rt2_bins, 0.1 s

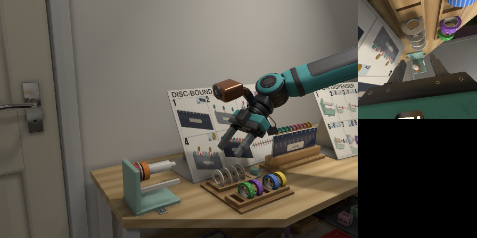R 622 513 113, 8 70 -71, -99 10 -1, 62. Base. Camera 116 1070 371, 78 -58 -22, -59 -81 0

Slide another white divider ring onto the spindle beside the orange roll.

0 126 123 126 128 128 128 112 128 128 128
